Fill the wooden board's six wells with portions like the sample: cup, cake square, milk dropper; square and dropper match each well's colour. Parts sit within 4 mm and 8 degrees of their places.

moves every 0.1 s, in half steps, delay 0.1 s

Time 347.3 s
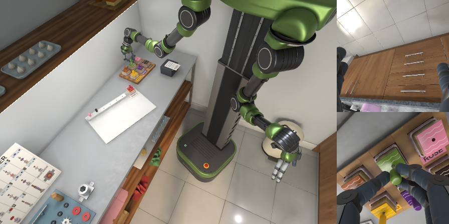C555 R411754566507600506585491552006t500488646i512512647m488511647e485690514 L634726321509590458583516553126t500575645i512426647m488426647e597707412

R502510500
R502512500
R504512499
R502510498
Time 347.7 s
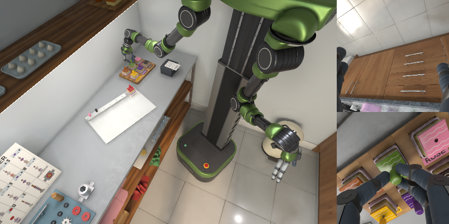C555 R411756566507600506585491552006t500488646i512512647m488511647e485689514 L634726321509590458583516553126t500575645i512426647m488426647e597707412

R502508498t500502499i500498499m500498499
Rt500499500i500499500m500499500
Rt500499500i500502500m500502500
Rt500498500i500503500m500503500
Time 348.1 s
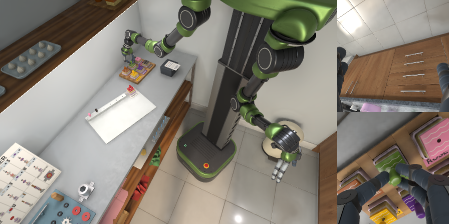C555 R411758566507600506585491552008t500487646i512513647m488512647e485689514 L634726321509590458583516553126t500575645i512426647m488426647e597707412

Rt500496500i500505500m500504500
Rt500494500i500506500m500506500
Rt500496500i500503500m500504500
hold
